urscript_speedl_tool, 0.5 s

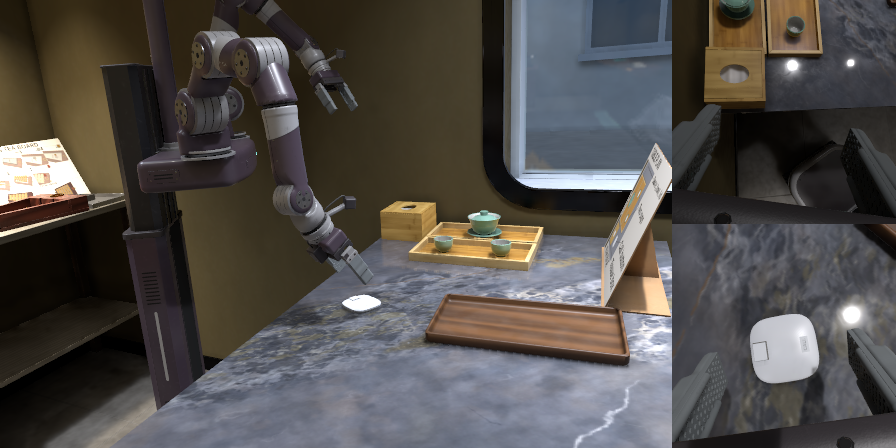R 4 408 1113, 48 83 30, 55 -1 -84, 94. L 14 85 1687, 44 82 -36, -63 0 -78, 94. Base. Camera 503, -2 26 97, 100 8 0

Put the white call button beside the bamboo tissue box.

speedl(in_tool([-0.021, -0.007, 0.067, 0.00, 0.00, 0.00]), a=5) # right
rq_move(0) # right
speedl(in_tool([0.000, 0.000, 0.000, 0.00, 0.00, 0.00]), a=5) # left
rq_move(0) # left
set_base([0.000, 0.000, 0.000])
